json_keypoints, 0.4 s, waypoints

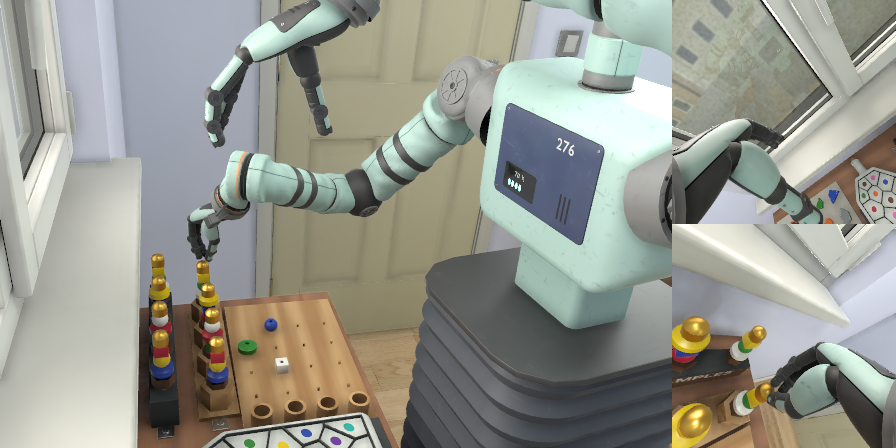R 458 -368 147, 0 0 -100, 48 -88 0, 5, tips 13 30 104, 19 48 105, 5 48 105. L 481 83 530, 0 0 -100, -100 0 0, 81, tips 13 10 103, 18 -89 104, 3 -90 105. Base. Camera 637 590 705, -36 -82 -45, -93 37 8
{"right": {"points": [458.9, -368.0, 267.3, 452.4, -357.0, 147.3, 464.4, -378.9, 147.3], "thumb": [13.1, 30.5, 103.6], "index": [19.5, 47.9, 105.1], "middle": [5.2, 48.2, 105.1]}, "left": {"points": [480.7, 83.2, 650.4, 430.6, 83.2, 530.3, 531.2, 83.3, 530.5], "thumb": [12.7, 10.3, 103.3], "index": [17.8, -89.1, 104.2], "middle": [3.4, -89.6, 105.2]}, "base": [0.0, 0.0, 0.000]}

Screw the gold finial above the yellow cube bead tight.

{"right": {"points": [460.1, -368.3, 268.6, 451.8, -354.7, 148.6, 467.0, -382.4, 148.6], "thumb": [12.7, 27.0, 104.8], "index": [20.4, 51.6, 105.8], "middle": [5.2, 51.2, 105.3]}, "left": {"points": [481.8, 83.0, 649.9, 431.6, 83.0, 529.9, 532.2, 83.1, 530.0]}}
